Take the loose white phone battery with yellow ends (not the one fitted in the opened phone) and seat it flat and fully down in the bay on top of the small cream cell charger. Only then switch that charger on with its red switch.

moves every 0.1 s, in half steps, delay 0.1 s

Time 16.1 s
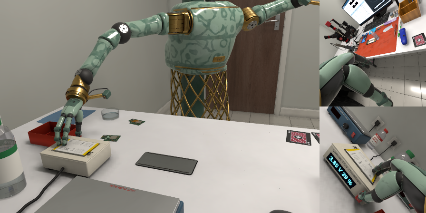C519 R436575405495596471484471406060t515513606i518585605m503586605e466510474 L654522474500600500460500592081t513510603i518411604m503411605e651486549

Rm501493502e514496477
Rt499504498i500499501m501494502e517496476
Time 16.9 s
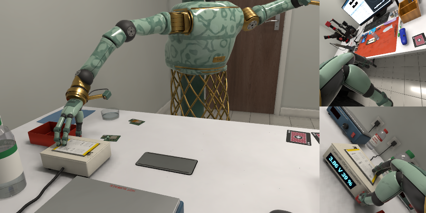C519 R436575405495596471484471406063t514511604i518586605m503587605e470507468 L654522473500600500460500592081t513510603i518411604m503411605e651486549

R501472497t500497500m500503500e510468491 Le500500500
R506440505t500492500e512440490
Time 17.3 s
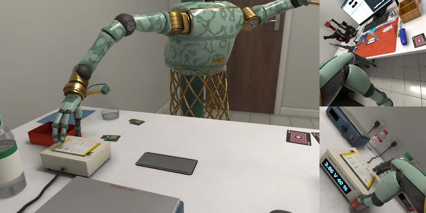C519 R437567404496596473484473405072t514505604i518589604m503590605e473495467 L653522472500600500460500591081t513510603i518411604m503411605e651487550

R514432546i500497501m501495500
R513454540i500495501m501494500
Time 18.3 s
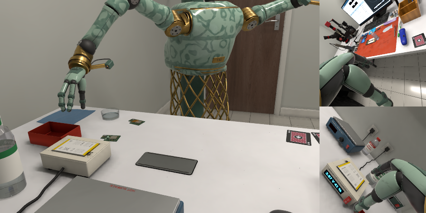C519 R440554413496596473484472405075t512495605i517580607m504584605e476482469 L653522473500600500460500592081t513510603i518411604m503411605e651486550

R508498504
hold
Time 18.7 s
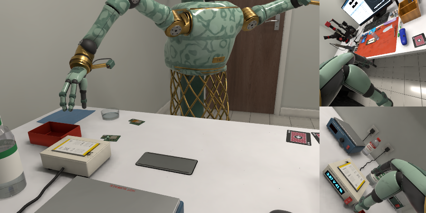C519 R440554413495596473484472405075t512495605i517580607m504584605e477481469 L653522473500600500460500592081t513510603i518411604m503411605e651486550

hold
hold
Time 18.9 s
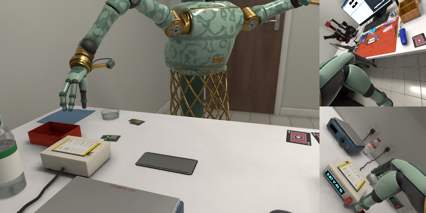C519 R440554413496596473484472405075t512495605i517580607m504584605e477481469 L653522473500600500460500592081t513510603i518411604m503411605e651486550

hold
hold
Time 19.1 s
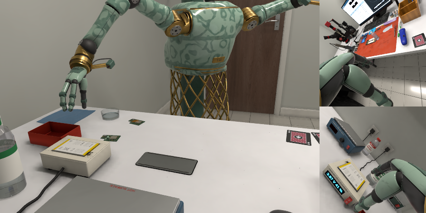C519 R440554413496596473484472405075t512495605i517580607m504584605e477481469 L653522473500600500460500592081t513510603i518411604m503411605e651486550

hold
hold
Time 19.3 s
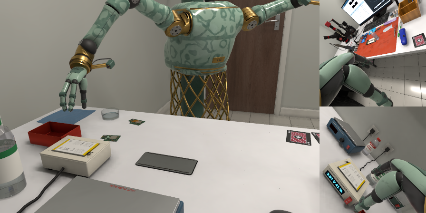C519 R440554413496596473484472405075t512495605i517580607m504584605e477481469 L653522473500600500460500592081t513510603i518411604m503411605e651486550

hold
hold
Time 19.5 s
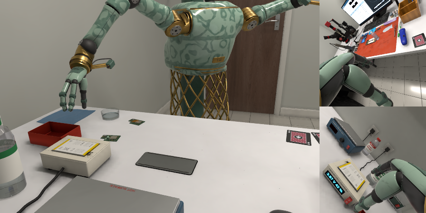C519 R440554413496596473484472405075t512495605i518581607m504584605e477481469 L653522473500600500460500592081t513510603i518411604m503411605e651486550

hold
hold
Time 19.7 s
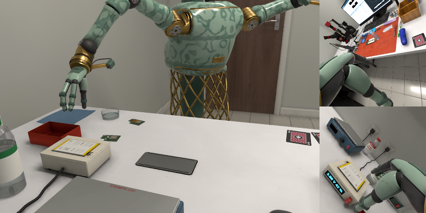C519 R440554413496596473484472405075t512495605i518581607m504584605e477481469 L653522473500600500460500592081t513510603i518411604m503411605e651486550

hold
hold
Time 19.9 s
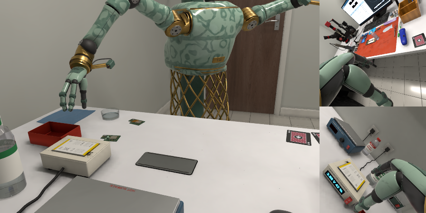C519 R440554413496596473484472405075t512495605i518581607m504584605e477481469 L653522473500600500460500592081t513510603i518411604m503411605e651486550

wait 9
Ri500502499
Ri500502499
hold
hold
Ri500504498
done
